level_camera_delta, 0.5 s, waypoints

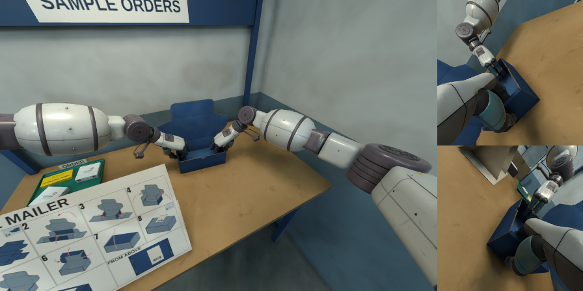R 15 538 592, -9 96 27, -95 -1 -30, 3, tips 21 50 151, 31 73 153, 6 74 153. L -203 509 524, -8 95 29, -96 0 -27, 12, tips 21 -44 152, 28 -77 153, 7 -76 154. Base. Head 3 40. Camera 567, 0 64 77, 100 0 0

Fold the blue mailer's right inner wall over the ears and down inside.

R500505499505500501497t504525489i499484494m500494497 L529425500495487493545t500524501i501478502m499482501 B500500500
